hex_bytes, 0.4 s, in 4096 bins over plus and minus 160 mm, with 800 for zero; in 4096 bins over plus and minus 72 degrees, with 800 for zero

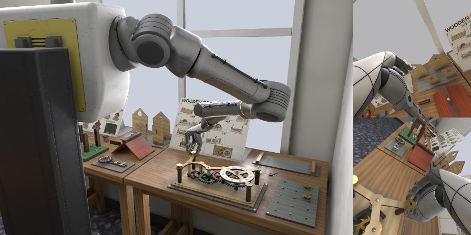R 69 511 1145, 1 100 -2, -77 2 64, 16, tips 16 34 134, 26 66 135, 6 67 135, -11 47 60. L -286 237 1386, 0 100 0, -33 0 -94, 104, tips 9 10 133, 25 -112 135, 6 -113 135, -11 -113 131. Base. Camera 607, -1 29 96, 100 2 0

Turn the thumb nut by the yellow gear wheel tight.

8048047FD800807D62FD08008008008008008008008008008008008008087FE800800800800000800800800800800800800800800800800800800800800
